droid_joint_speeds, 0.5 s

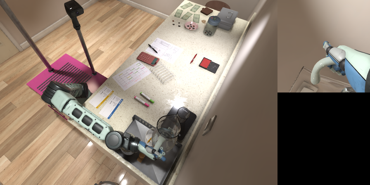R joints 51 32 55 73 83 20 -9, 1062 -175 343, 55 82 15, 84 -54 -8, 0, tips 46 84 65, 18 36 63, 4 36 52, -10 38 49, -25 43 63. Camera 1045 -367 1001, -29 44 -85, 83 56 1

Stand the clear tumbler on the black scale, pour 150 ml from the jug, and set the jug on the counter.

[0.00, -0.43, 0.07, 0.25, 0.52, -0.63, -0.52, 1.00, 0.000, 0.000, 0.000, -0.001, -0.001, -0.002, -0.002, 0.000, -0.003, 0.000, 0.000, 0.000, -0.001, -0.002, -0.002]
